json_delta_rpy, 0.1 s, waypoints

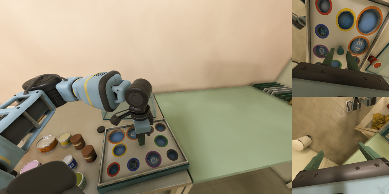R 340 -369 337, 0 0 -100, 0 100 0, 110. L 436 194 87, 0 0 -100, 74 68 0, 38. Base. Head 30 32. Camera 212 44 450, 74 42 -53, 49 -87 0

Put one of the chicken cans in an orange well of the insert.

{"right": {"position": {"x": -0.3, "y": -0.1, "z": -0.3}, "rotation": {"roll": -0.1, "pitch": -0.1, "yaw": 0.0}}, "left": {"position": {"x": 0.0, "y": 0.0, "z": 24.0}, "rotation": {"roll": -0.3, "pitch": 0.0, "yaw": -0.9}, "grip": 0.35}, "base": {"forward": 0.4, "left": -0.1, "turn_left": 0.0}, "head": {"pan": -0.6, "tilt": -0.2}}
